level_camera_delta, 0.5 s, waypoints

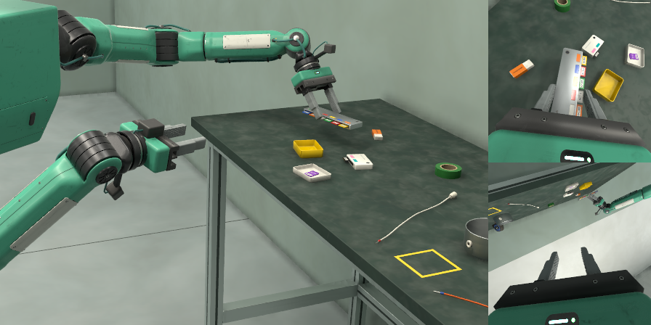R -85 481 1411, 71 4 70, -69 -19 70, 46. L 242 627 2072, 40 77 -50, -79 0 -62, 57. Camera 1553, 1 35 94, 100 -3 0

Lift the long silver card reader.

R587526572548506543500 L482453325496565489494
